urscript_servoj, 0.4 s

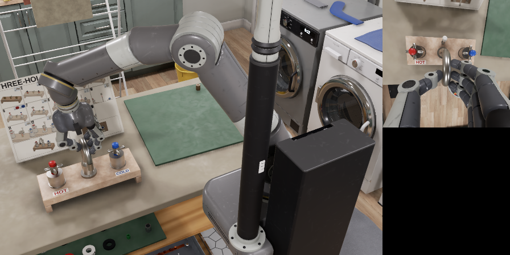R joints -70 26 -21 94 -25 70 127, 452 421 235, 21 -11 -97, -5 -99 11, 16, tips 0 -19 175, 30 18 177, 0 20 178, -30 17 177. Torso joints 813. Base. Camera -586 558 1054, 71 -35 -61, -45 -89 -2
servoj([-1.2160, 0.4490, -0.3659, 1.6340, -0.4322, 1.2241, 2.2099])
rq_move(229)
set_thumb([0.000, -0.019, 0.175])
set_index([0.030, 0.018, 0.177])
set_middle([0.000, 0.020, 0.178])
set_ring([-0.030, 0.017, 0.177])
set_torso([0.813])
set_base([0.000, 0.000, 0.0000])

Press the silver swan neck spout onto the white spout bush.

servoj([-1.2166, 0.4461, -0.3663, 1.6334, -0.4334, 1.2249, 2.2094])
rq_move(210)
set_thumb([0.000, -0.027, 0.175])
set_index([0.030, 0.024, 0.177])
set_middle([0.000, 0.027, 0.178])
set_ring([-0.030, 0.024, 0.178])
set_base([0.000, 0.000, -0.0002])
